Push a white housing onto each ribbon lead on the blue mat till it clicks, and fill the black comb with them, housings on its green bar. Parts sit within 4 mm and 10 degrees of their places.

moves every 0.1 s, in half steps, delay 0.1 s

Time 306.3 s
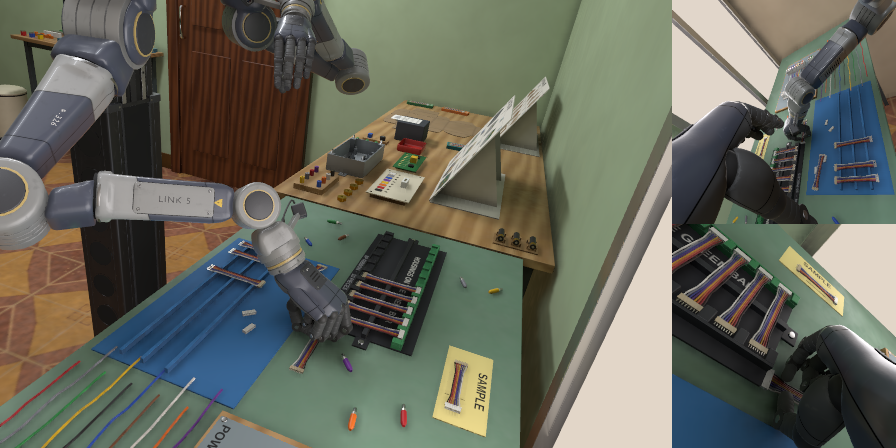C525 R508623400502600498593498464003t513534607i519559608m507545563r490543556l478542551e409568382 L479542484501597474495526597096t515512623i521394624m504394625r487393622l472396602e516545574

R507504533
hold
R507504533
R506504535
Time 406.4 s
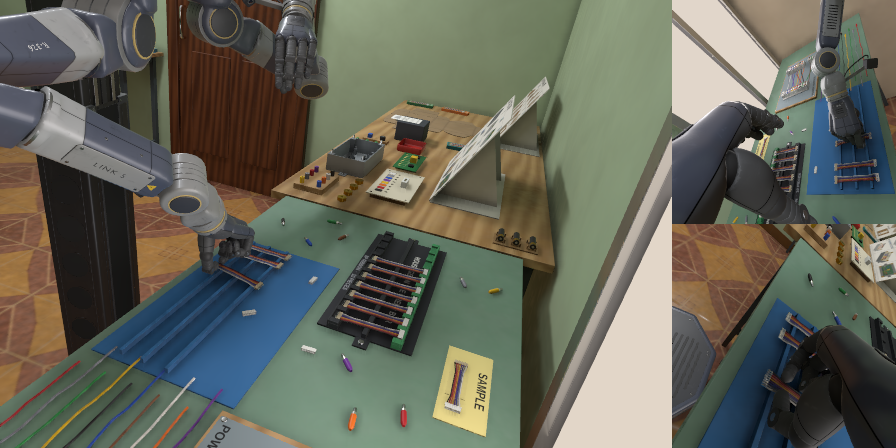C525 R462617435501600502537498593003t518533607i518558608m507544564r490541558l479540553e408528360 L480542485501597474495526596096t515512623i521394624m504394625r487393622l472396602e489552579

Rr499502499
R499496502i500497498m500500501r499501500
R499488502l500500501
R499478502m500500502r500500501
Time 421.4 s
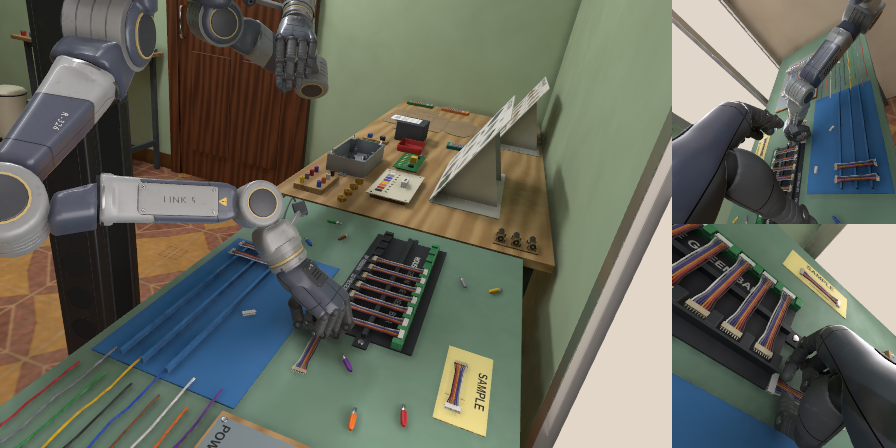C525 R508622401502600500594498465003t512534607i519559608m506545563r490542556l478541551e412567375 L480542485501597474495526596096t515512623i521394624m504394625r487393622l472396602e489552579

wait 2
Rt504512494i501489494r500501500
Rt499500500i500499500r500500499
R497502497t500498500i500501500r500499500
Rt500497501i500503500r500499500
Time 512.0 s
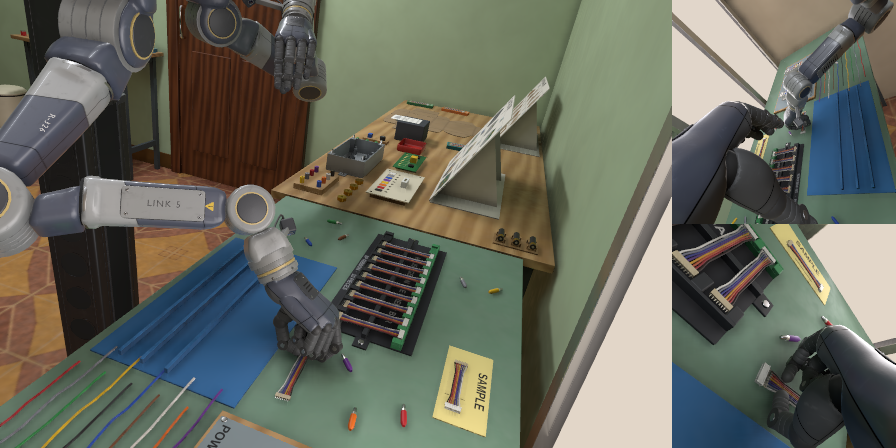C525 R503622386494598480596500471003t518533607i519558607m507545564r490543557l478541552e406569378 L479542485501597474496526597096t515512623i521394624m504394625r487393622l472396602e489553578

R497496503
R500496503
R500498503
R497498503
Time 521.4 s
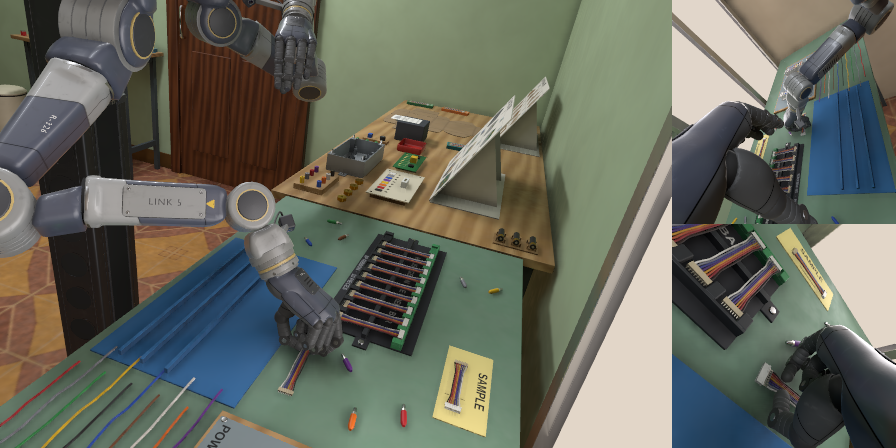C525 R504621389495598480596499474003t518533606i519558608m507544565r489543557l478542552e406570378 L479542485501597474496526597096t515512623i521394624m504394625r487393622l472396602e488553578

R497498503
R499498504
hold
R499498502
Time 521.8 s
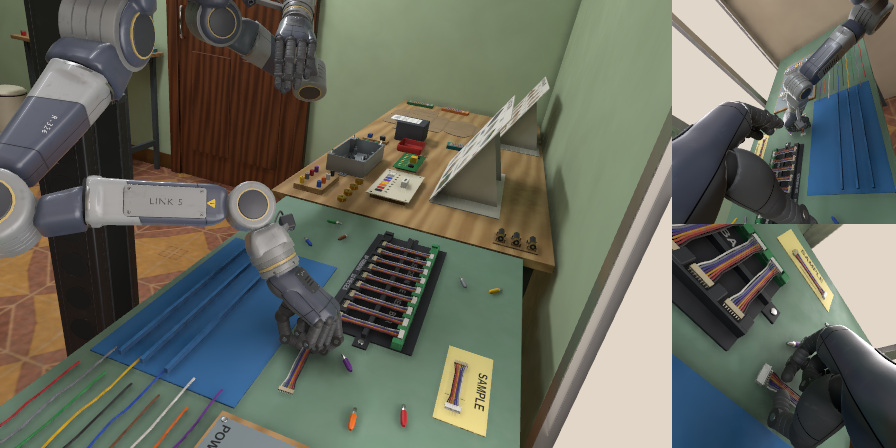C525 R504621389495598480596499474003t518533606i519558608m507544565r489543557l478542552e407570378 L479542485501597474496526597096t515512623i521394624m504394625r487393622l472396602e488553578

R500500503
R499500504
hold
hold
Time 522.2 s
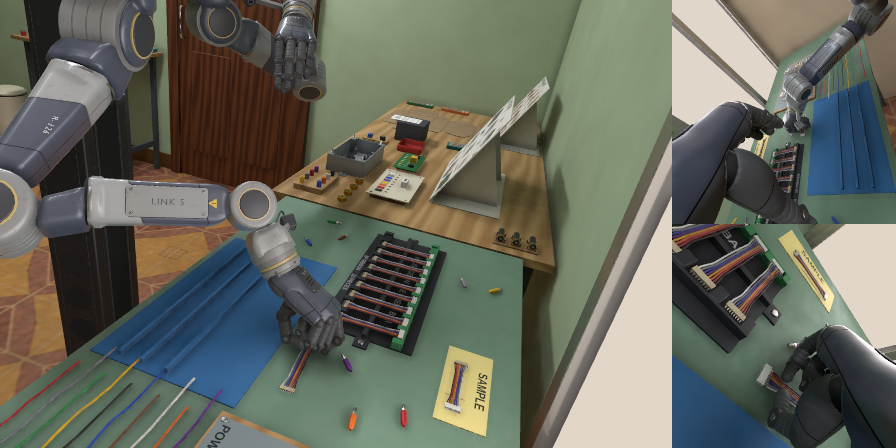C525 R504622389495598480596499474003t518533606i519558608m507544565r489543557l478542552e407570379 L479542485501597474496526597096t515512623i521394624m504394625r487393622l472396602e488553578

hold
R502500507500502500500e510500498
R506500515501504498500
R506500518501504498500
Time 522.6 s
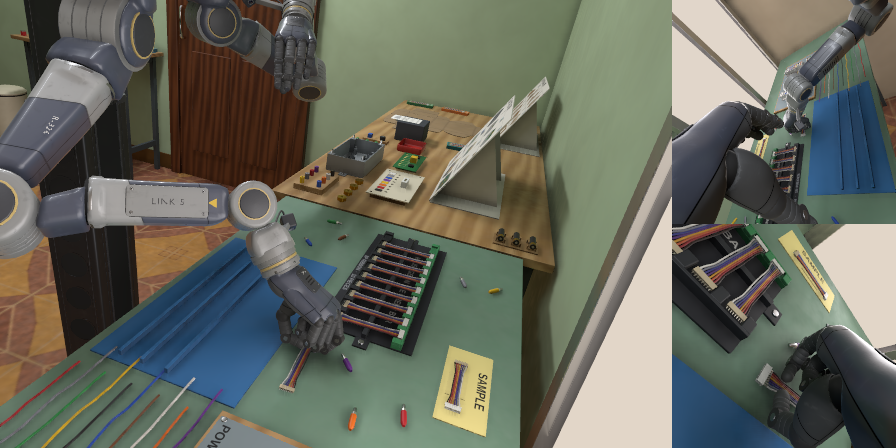C525 R504622390495598480596499473003t518533606i519558608m507544565r489543557l478542552e408570378 L479542485501597474496526597096t515512623i521394624m504394625r487393622l472396602e488553578

R504498519501504498500
R504498519503506500500
R506498518503506497500
R506500518503504497500
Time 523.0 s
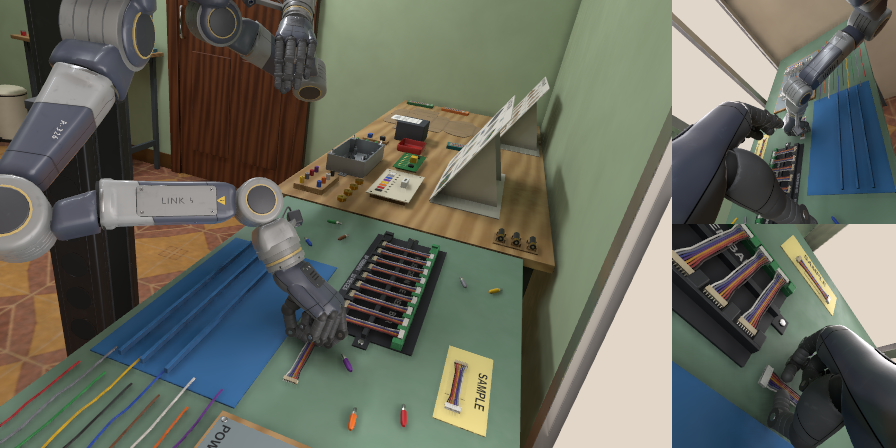C525 R506622394495598482595499469003t518533606i519558608m507544565r489543557l478542552e411574381 L479542485501597474496526597096t515512623i521394624m504394625r487393622l472396602e488553578

R506500518501504498500
R504500514501504498500
R502500513
R502498507500502500500
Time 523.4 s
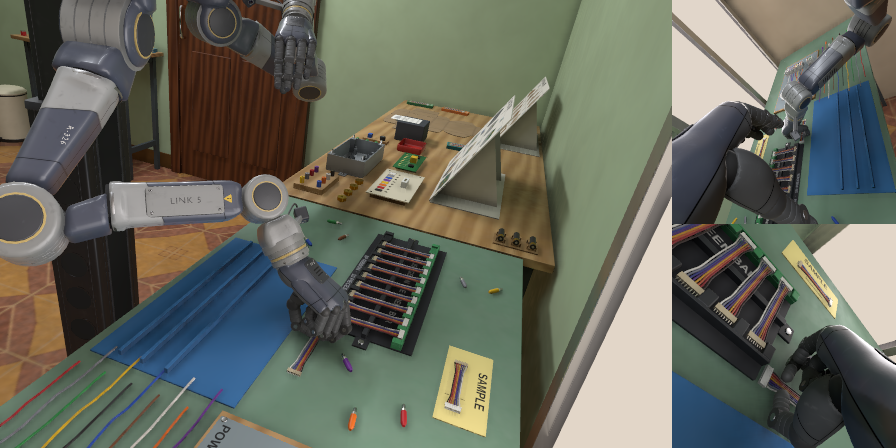C525 R507622398496599484594498466003t518533606i519558608m507544565r489543557l478542552e412576383 L479542485501597474496526597096t515512623i521394624m504394625r487393622l472396602e488553578

hold
hold
hold
Rt500501500i500498499
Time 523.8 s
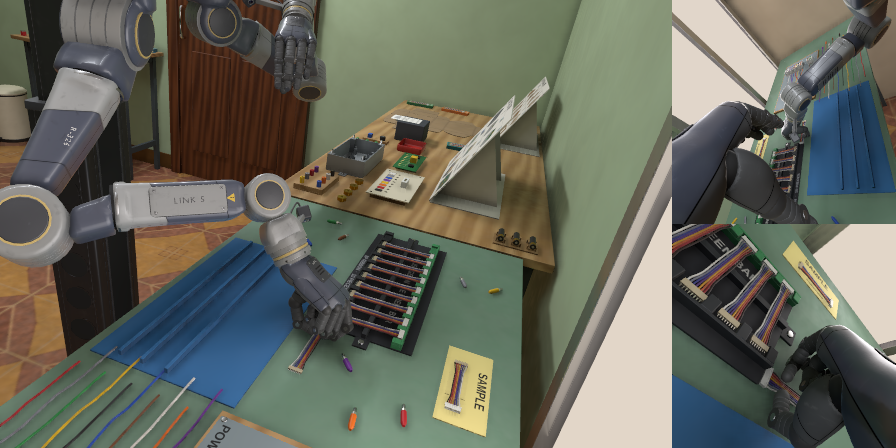C525 R508622398496599483594498465003t518533606i519558608m507544565r489543557l478542552e413576383 L479542485501597474496526597096t515512623i521394624m504394625r487393622l472396602e488553578

Rt501500500i500499500
Rt500498500i500502500
Rt500498500
Ri500503500m500500502r500499501l500499501
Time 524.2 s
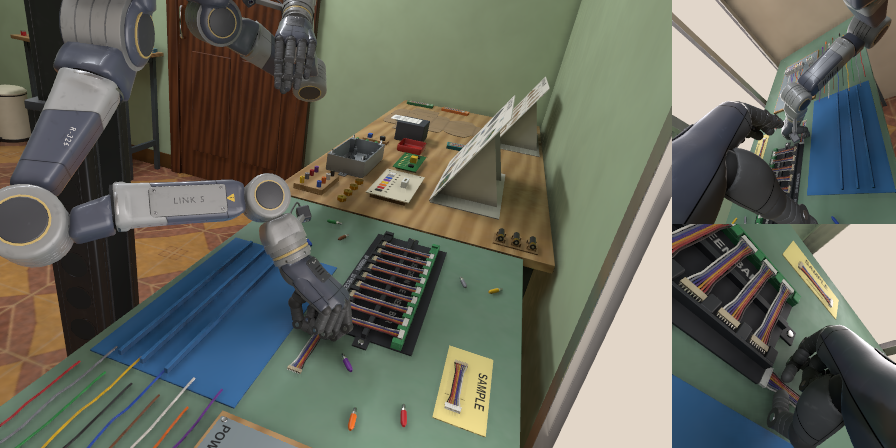C525 R508622398496599483594498465004t518533607i518558608m507544565r489543557l478542552e413576383 L479542485501597474496526597096t515512623i521394624m504394625r487393622l472396602e488553578

Rt500501500m500499505r500498504l501498503
R497500500507500498500m500500506r500500504l500499502
R497502500516500493500m500500506r500500504l501498503
R497502497521500491500m500500504r500501503l501498503
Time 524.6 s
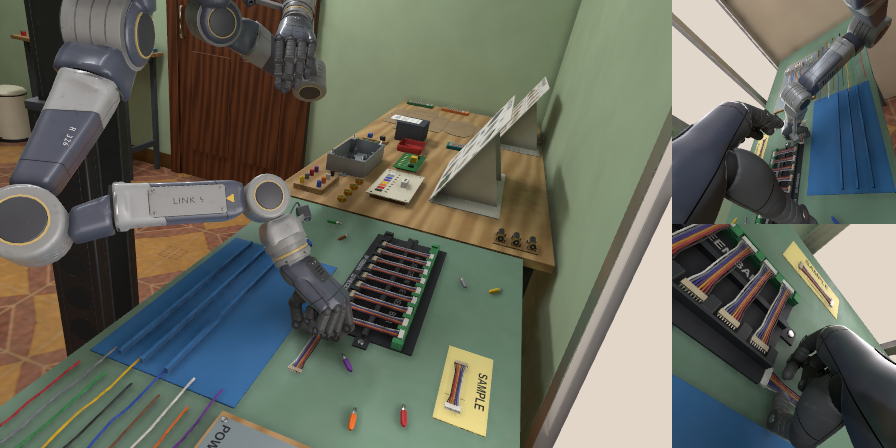C525 R508622398496599485594498465005t518532607i518561608m507544569r490541560l478540554e412576383 L479542485501597474496526597096t515512623i521394624m504394625r487393622l472396602e488553578

R495502493519500493500t499500500m500500503r500500502
R495500493514500496500r500500502
Ri499500500l500500501
R498500499r500499501
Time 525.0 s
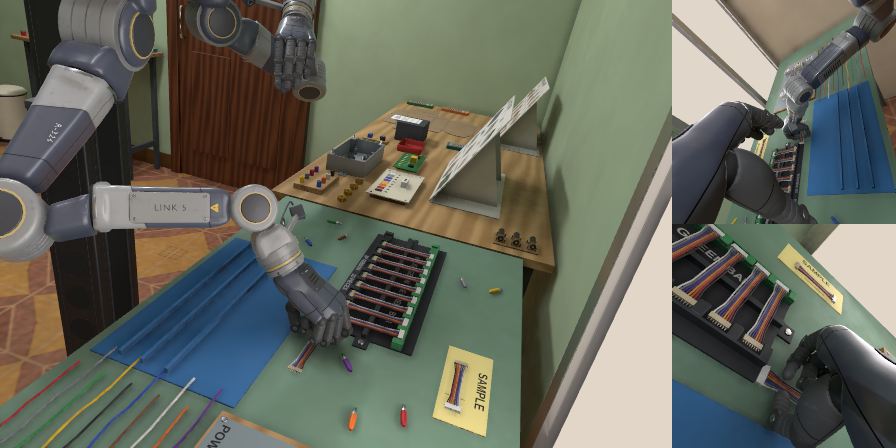C525 R507623398501600499594498465005t517533607i519561608m507544574r490542564l479538557e407575383 L479542485501597474496526597096t515512623i521394624m504394625r487393622l472396602e488553578

Rr500499501l500501501
Ri500501500
Rt500505500i500495500r500499501l500501502
R499502502
R499504502
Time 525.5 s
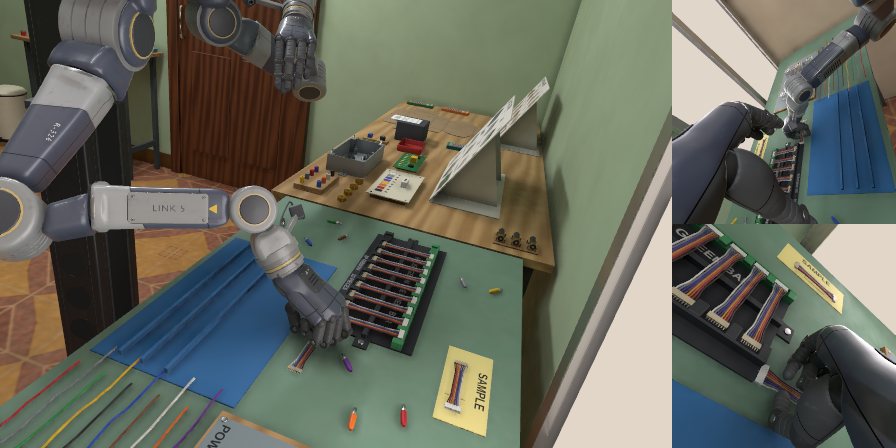C525 R507623398501600499594498465002t517534607i518559608m507544574r490540565l478539559e406575383 L479542485501597474496526597096t515512623i521394624m504394625r487393622l472396602e488553578

R499508502t501502498i501497498l501500500
Rt501510493i502490493m500500498r500500498l501500498
R499506502t503518489i504483489m500500497r500500497
Rt503520488i504482489m500500497l501500497
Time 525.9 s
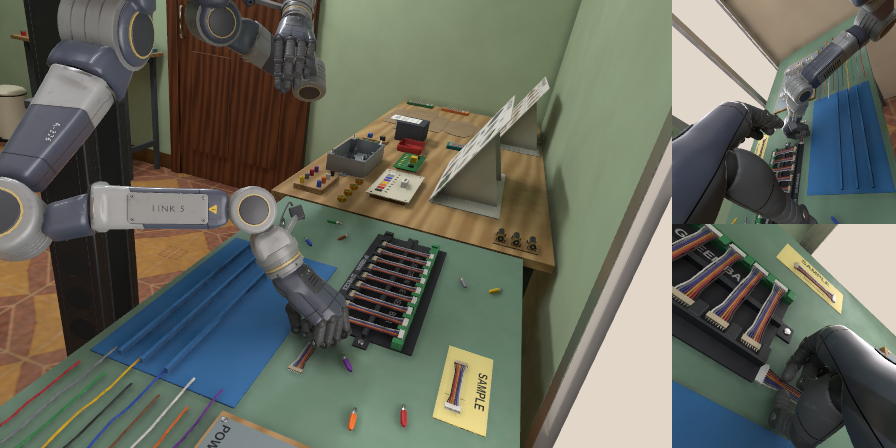C525 R507623398502600499594498465002t517534606i518559607m507544573r490540565l479539559e406575383 L479542485501597474496526597096t515512623i521394624m504394625r487393622l472396602e488553578

Rm500500497r500500497
Rm500500497r500500497l501500497
Ri504482488m500500497
R496504502500500500500t503521487m500500497r500500497l500500498
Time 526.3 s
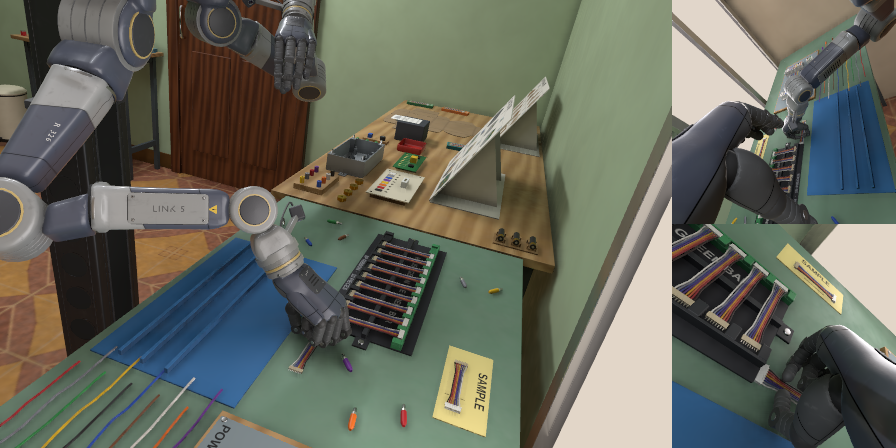C525 R507623398502600499594498465002t517534606i518558607m507544569r490540561l479539556e406575383 L479542485501597474496526597096t515512623i521394624m504394625r487393622l472396602e488553578

Rm500500497l500500498
hold
R497506503m500500497r500501498l500501498
R499506507
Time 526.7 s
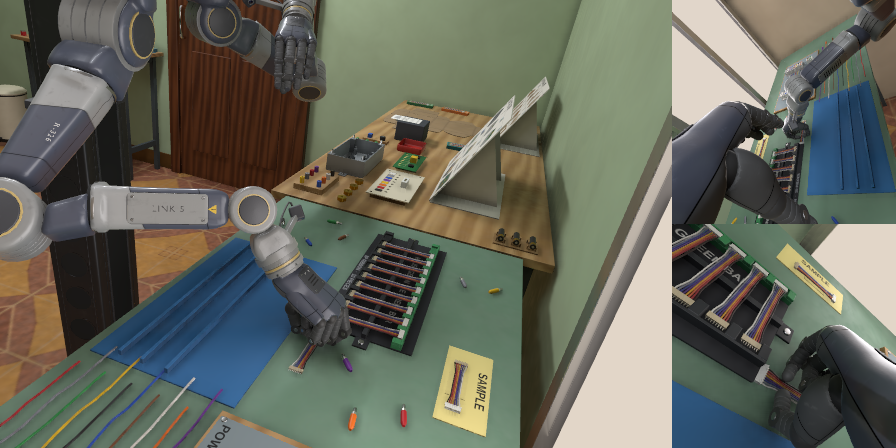C525 R507623398502600499594498465002t517534606i518559607m507544565r490540559l479539553e406575383 L479542485501597474496526597096t515512623i521394624m504394625r487393622l472396602e488553578

R501506508
R502508510m500501499r500501499l500501499
R502508513
R503506515
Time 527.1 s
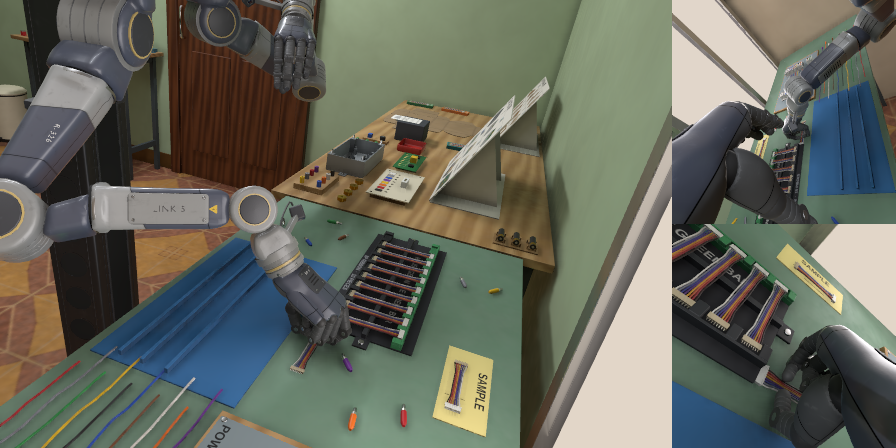C525 R507623398502600499593498464002t517534606i518559607m507545563r490541557l478541552e407575384 L479542485501597474496526597096t515512623i521394624m504394625r487393622l472396602e488553578

R504506517r499501499l500501499
R504506519
R505506522
R503506524
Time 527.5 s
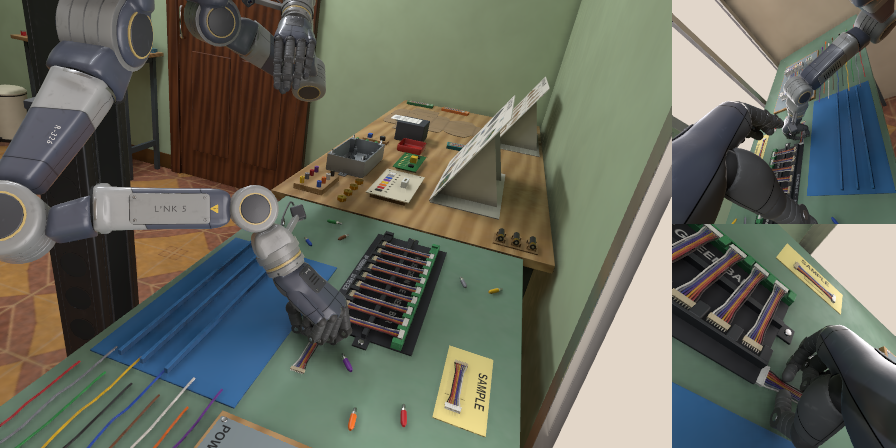C525 R508623398502600499593498464002t515534606i518559607m507545563r490542556l478542551e407576384 L479542484501597474496526597096t515512623i521394624m504394625r487393622l472396602e488553578

R505506525
R506504526
R507504529
R505506528
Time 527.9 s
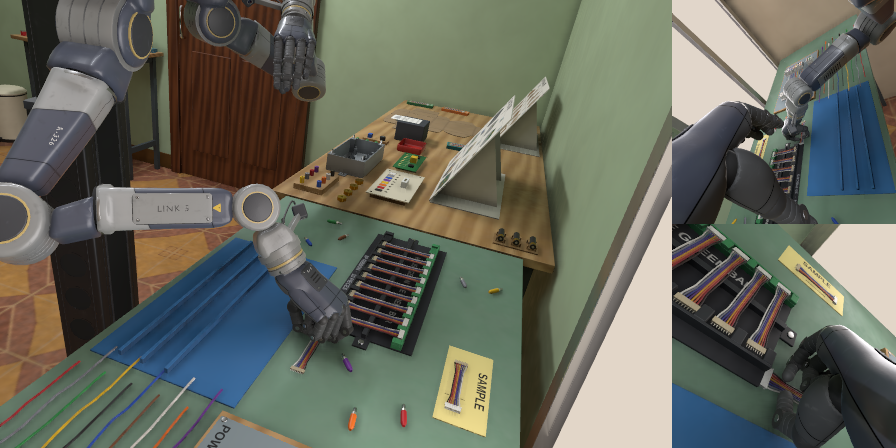C525 R508623399501600498593498464003t514534606i518559608m507545563r490542556l478542551e408576384 L479542484501597474496526597096t515512623i521394624m504394625r487393622l472396602e488553578

R507506529
R507504532
R507504535
R507504532
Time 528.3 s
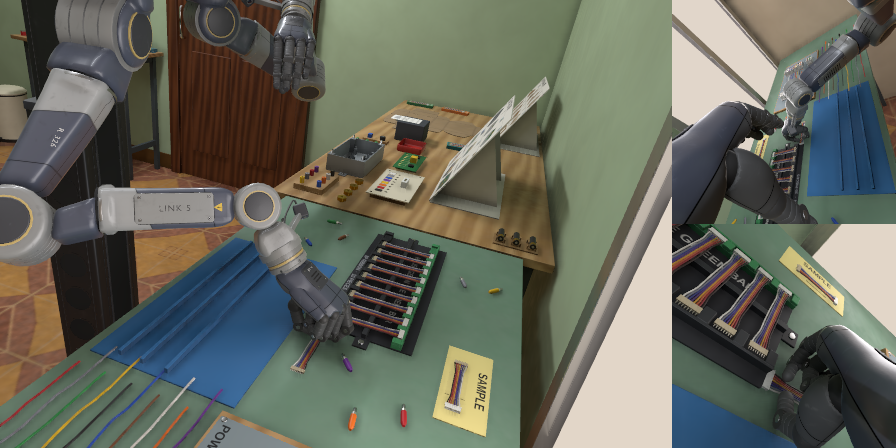C525 R509623400502600498593498464003t513534607i518559608m507545563r490542556l478542551e409577385 L479542484501597474496526597096t515512623i521394624m504394625r487393622l472396602e488553578

R507504532
R507506532
R507504535
R507504535
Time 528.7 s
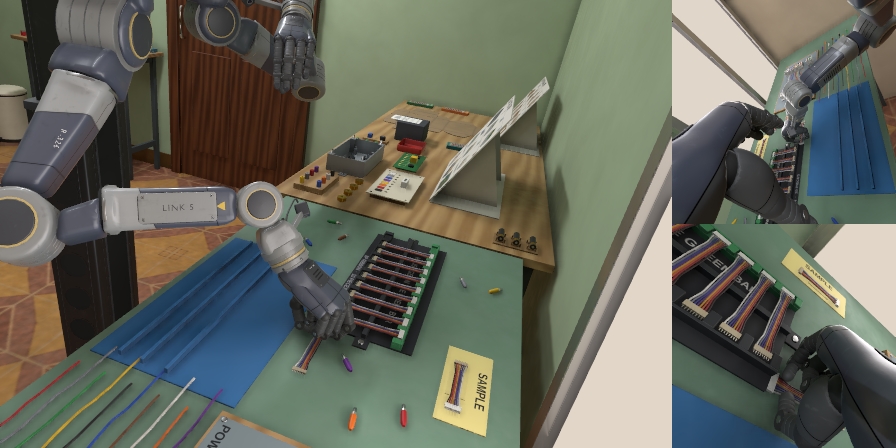C525 R509623401502600498593498463003t512534607i518560608m507545563r490542556l478542551e409577385 L479542484501597474496526597096t515512623i521394624m504394625r487393622l472396602e488553578

R509504536
R507504538
R507504538
hold
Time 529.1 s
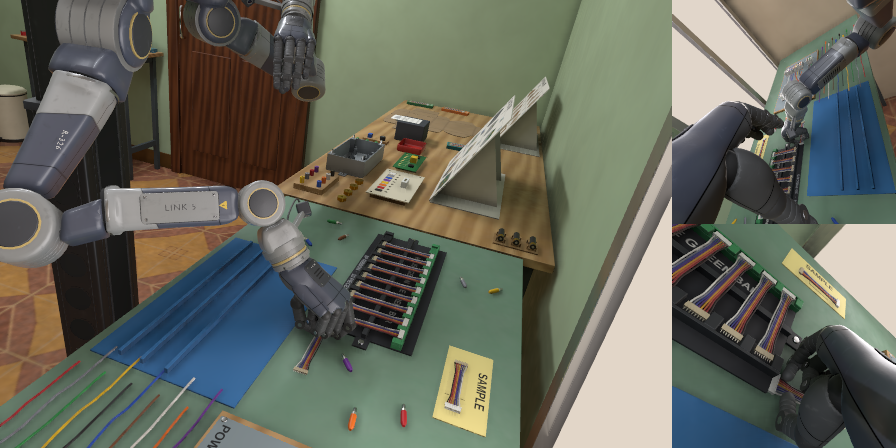C525 R509622402501600498593498463003t510534607i518560608m507545563r490542556l478542551e410578386 L479542484501597474496526597096t515512623i521394624m504394625r487393622l472396602e488553578

hold
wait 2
R507504532
R505502528
R502502523
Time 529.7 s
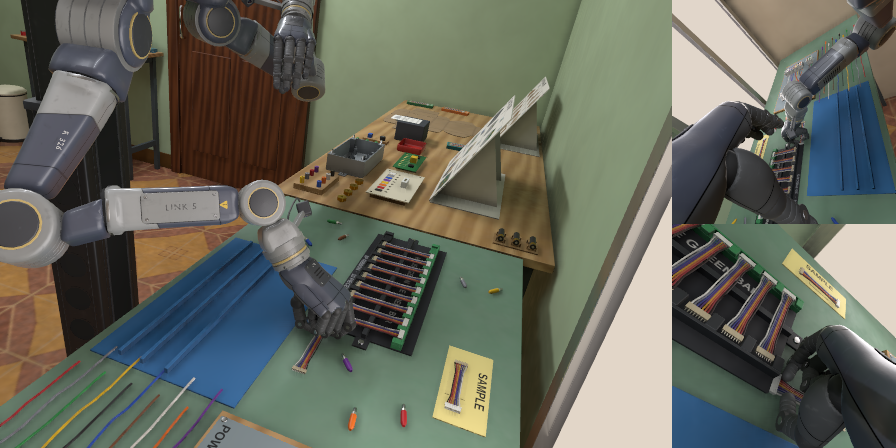C525 R509622402501600498593498463003t510534607i518560608m507545563r490542556l478542551e410578386 L479542484501597474496526597096t515512623i521394624m504394625r487393622l472396602e488553578

R501500517
R500500513
R498500509
R497502503
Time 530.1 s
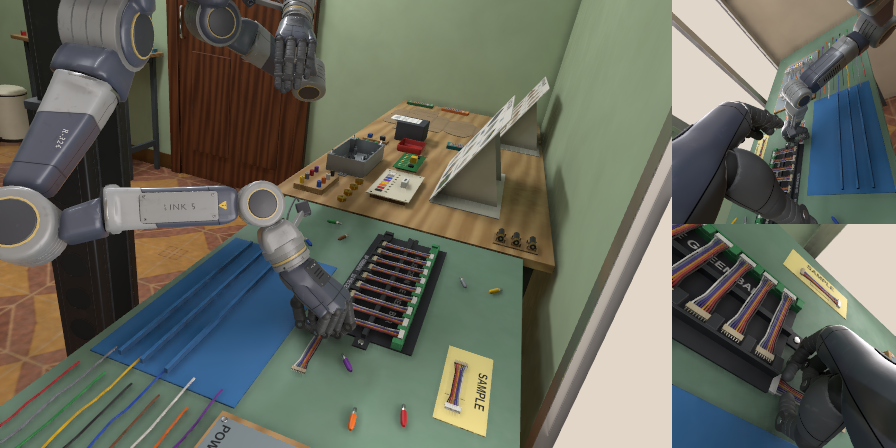C525 R509622402501600499593498464004t511534607i518560608m507545563r490542556l478542551e409577385 L479542485501597474495526597096t515512623i521394624m504394625r487393622l472396602e488553578

R496502499
R494502498
hold
hold
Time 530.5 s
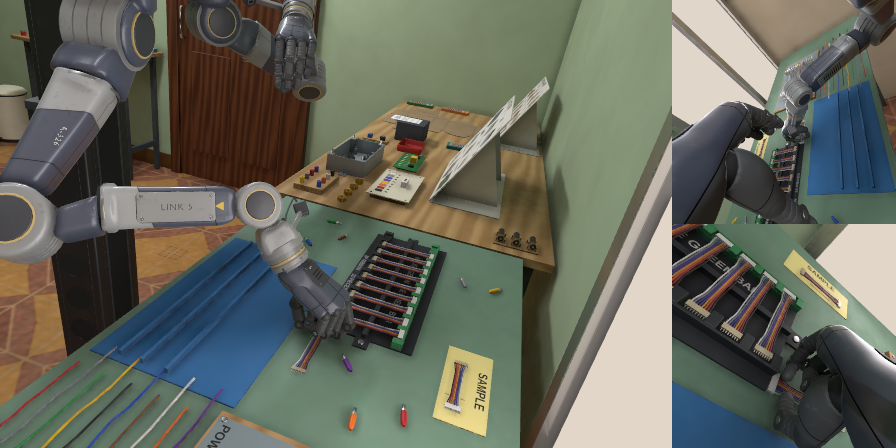C525 R509622401502600499594498465004t512534607i518559608m507545563r490542556l478542551e408577385 L479542485501597474496526596096t515512623i521394624m504394625r487393622l472396602e488553578

hold
Rt504511494i502489494
R497500497t500501500i500499500
Rt500498500i500501500
Rt500497500i500503500
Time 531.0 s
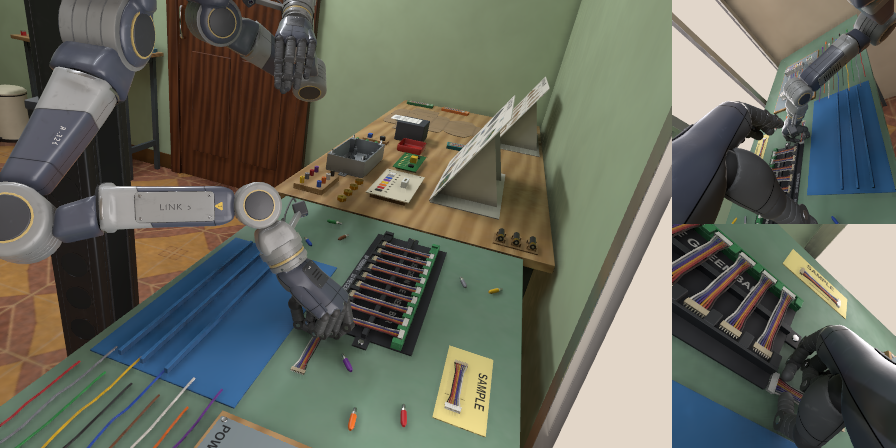C525 R508622401502600499594498465004t512533607i519559608m507545563r490542556l478542551e408576385 L479542485501597474496526597096t515512623i521394624m504394625r487393622l472396602e488553578

hold
Rt501499500m500500501r500500501l500500501
hold
R498500499i499501500
R497500495
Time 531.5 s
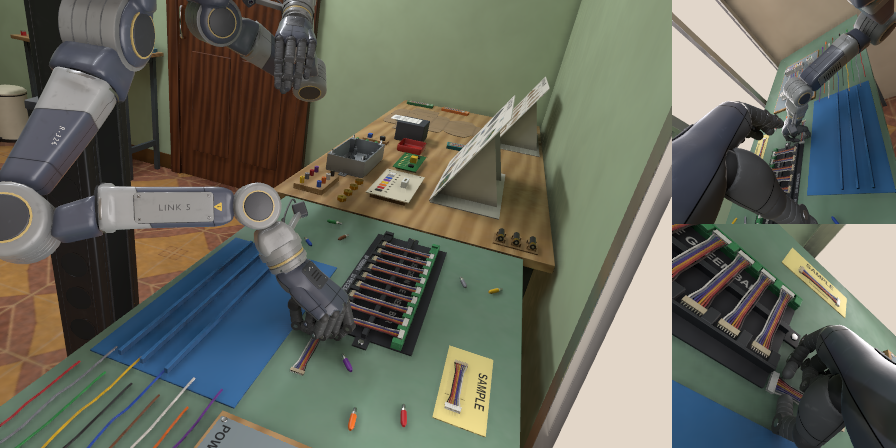C525 R508622400501600499594498465007t513531607i519562608m507545564r490542557l478542551e408576385 L479542485501597474496526597096t515512623i521394624m504394625r487393622l472396602e488553578

R493500489
R494500492
R495500496
Rt499500500
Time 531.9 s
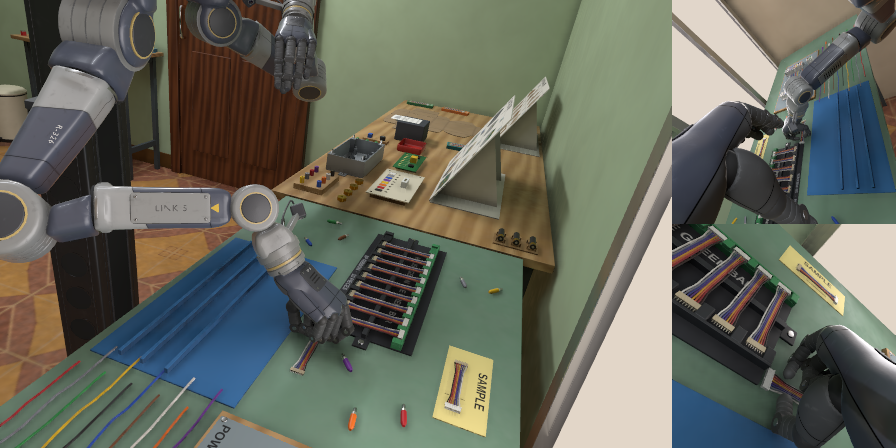C525 R508623399502600499594498465007t513531607i518562608m507545564r490542557l477542552e407576384 L479542485501597474496526597096t515512623i521394624m504394625r487393622l472396602e488553578

hold
hold
Rt505501500i500499500m499499510r500498509l501497508
Rt505508496i501492496m499499509r500499508l501497507
Rt506516492i503485492m500499504r500500503l501499503
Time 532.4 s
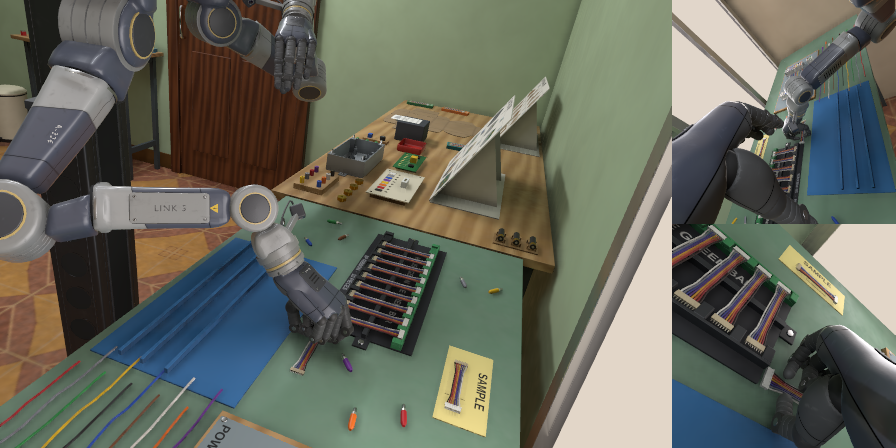C525 R507623399501600499594498465006t515532606i518562608m506544569r490540562l478540556e407576384 L479542485501597474496526597096t515512623i521394624m504394625r487393622l472396602e488553578

Rt504520489i504482489m500500497r500500497l501501498
Rr500500497
Rm500500497r500500497l501501498
Rt503519488m500500497r500501497l500501498
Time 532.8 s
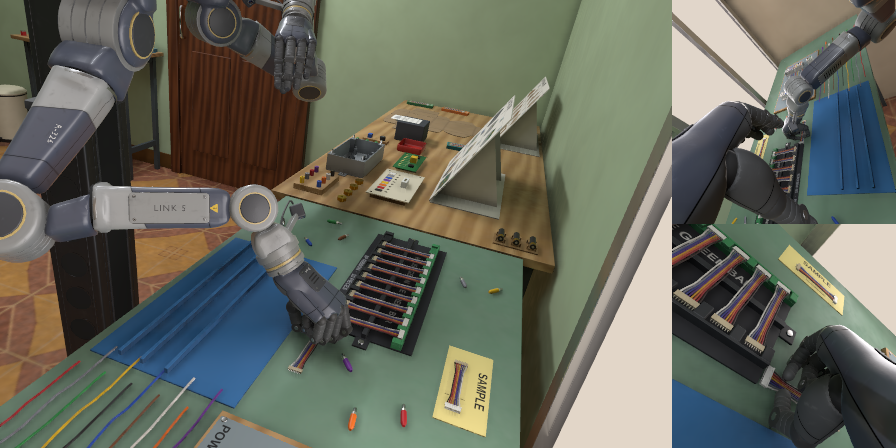C525 R507622399502600499594498465002t517535606i518560607m506543568r490541561l479540556e407576384 L479542485501597474496526597096t515512623i521394624m504394625r487393622l472396602e488553578

Rm500500497l500500498
R500500500t503518488i504483490m500500497r500501497l500500498
R498496499
R498490499t502517489i503485491m500501498r500501498l500501498
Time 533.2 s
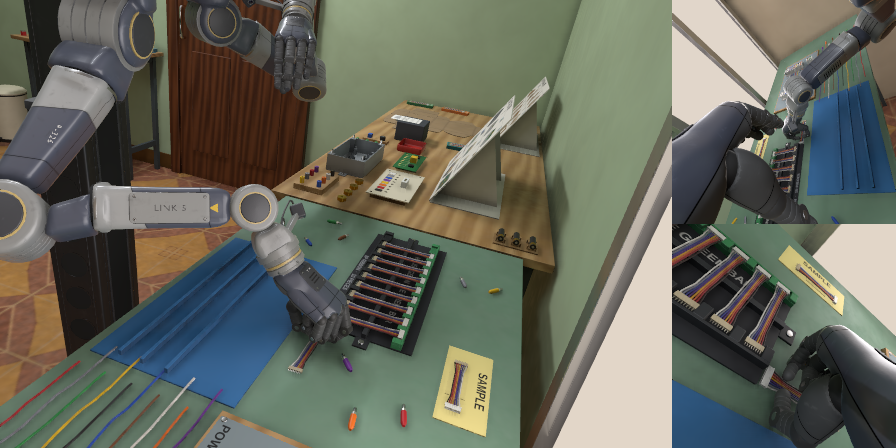C525 R508622399501600499594498465002t517535607i518559607m506544565r490542558l478541553e407576384 L479542485501597474496526597096t515512623i521394624m504394625r487393622l472396602e488553578

R498482499i503486492
R497482500t502516489m500501499r500501499
Rt502515490i502488493
Rt502514491
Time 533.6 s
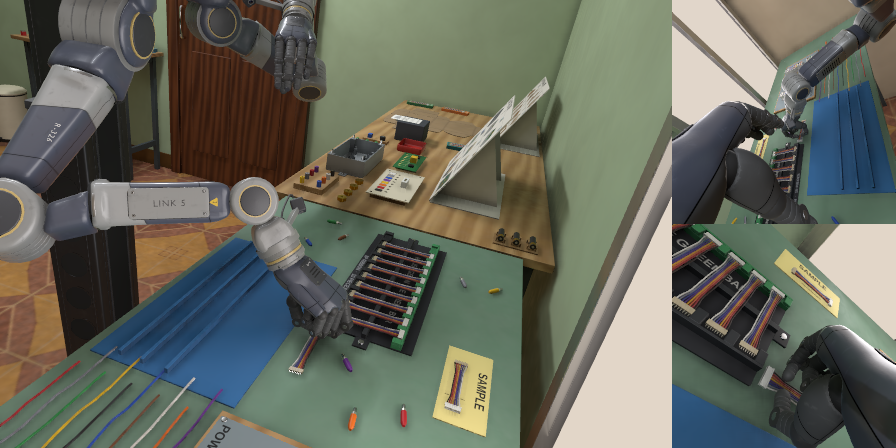C525 R507619398501600499594498465003t517534607i518559607m506545563r490542556l478542551e407575383 L479542485501597474496526597096t515512623i521394624m504394625r487393622l472396602e488553578

Ri502489494
hold
R499488502t502513491
R499468502
R499454502
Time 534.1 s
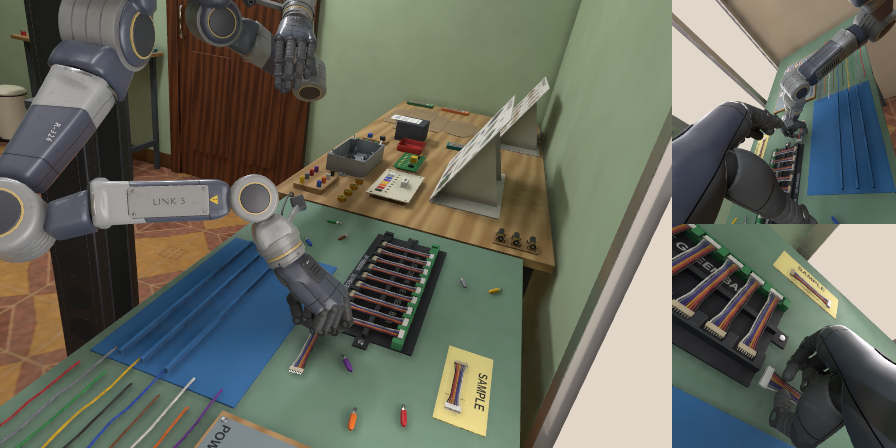C525 R507618398502600499594498465003t517534607i518559607m506545563r490543556l478542551e407575383 L479542485501597474496526597096t515512623i521394624m504394625r487393622l472396602e488553578

R499450502i502490495
R497450500
R499450502e514482480
R499452502e518480479
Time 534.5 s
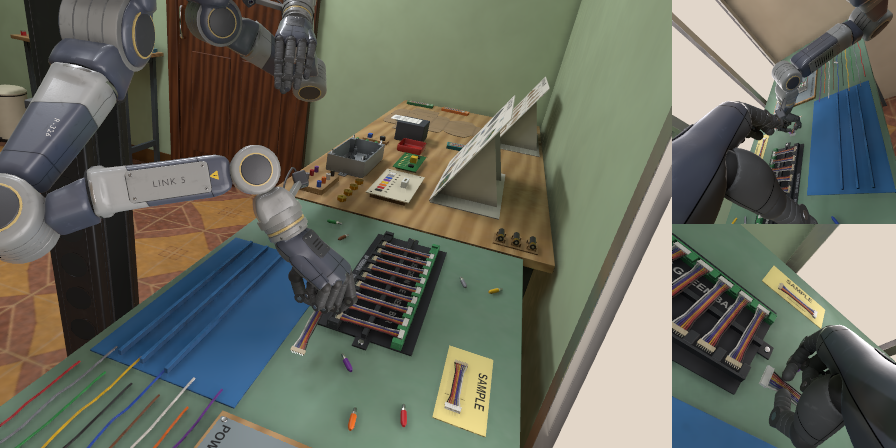C525 R507606398502600499594498465002t517535606i518560608m506545563r490543556l478542551e410571379 L479542485501597474496526597096t515512623i521394624m504394625r487393622l472396602e488553578

R499452502t501512493
R497462500
R497482500
R499496502
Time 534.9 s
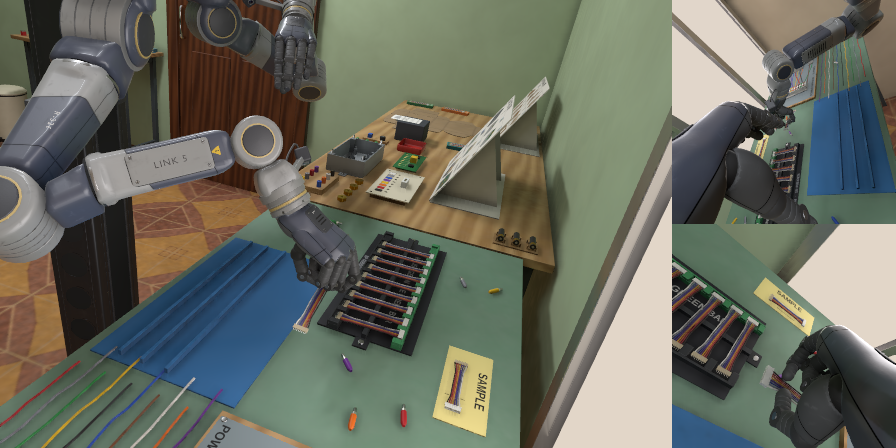C525 R507598398502600499594498465002t517535606i518560608m506545563r490543556l478542551e412569377 L479542485501597474496526597096t515512623i521394624m504394625r487393622l472396602e488553578

Rt502511494
hold
hold
Ri502490494 L497500500 B500500502
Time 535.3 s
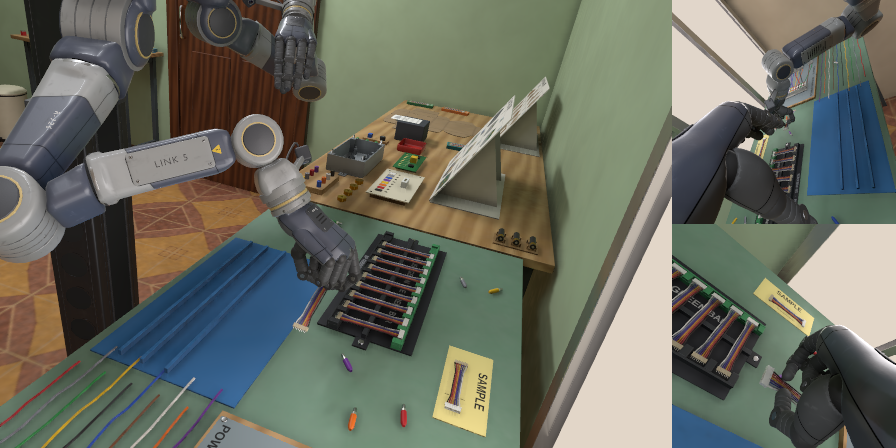C525 R508598398501600499594498465002t517535606i518560608m506545563r490543556l478542551e413569376 L479542485501597474496526597096t515512623i521394624m504394625r487393622l472396602e488553578

Rt501510494 L497500497500502500500 B501500504
L494500495 B501500506
L495498493500504500500 B501500508
L494498492 B502500510
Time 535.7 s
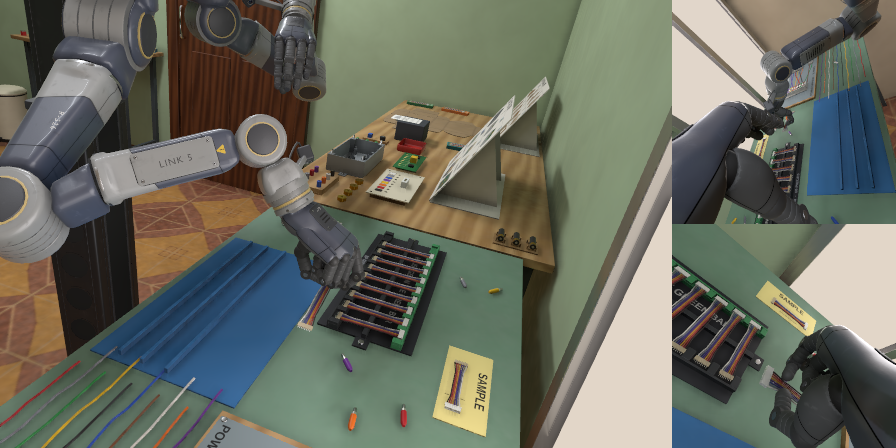C525 R509598400502600499594498466002t517535606i519560608m506545563r490543556l478542551e414569376 L479542485501597474496526597096t515512623i521394624m504394625r487393622l472396602e488553578

R497498500 L492500491500504500500 B502500512
L492500488500506500500 B502500513
L492500488500506500500 B503501515
L491500486500506500500 B504501517
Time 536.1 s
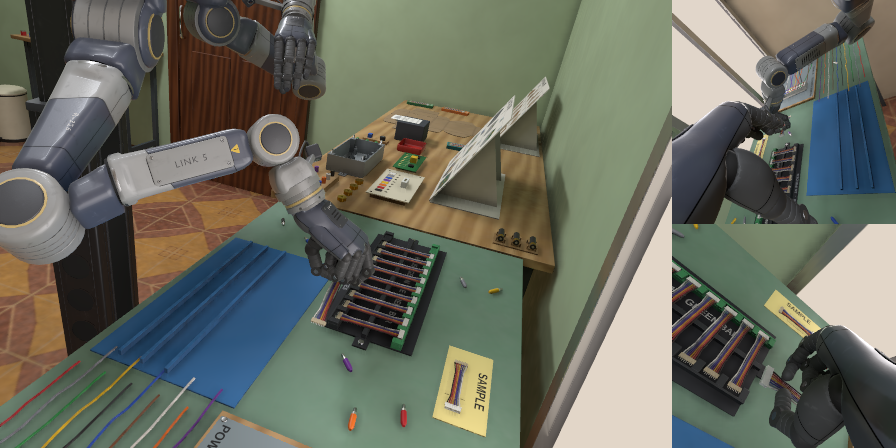C525 R513598403502600499595498470002t517535606i519560608m506545563r490543556l478542551e419569377 L479542485501597474496526597096t515512623i521394624m504394625r487393622l472396602e488552579

L491500483499508499500 B503500518
L491498483499508499500 B503500519
L487498482500508500500 B504500520
L488498481500508500500 B504500522
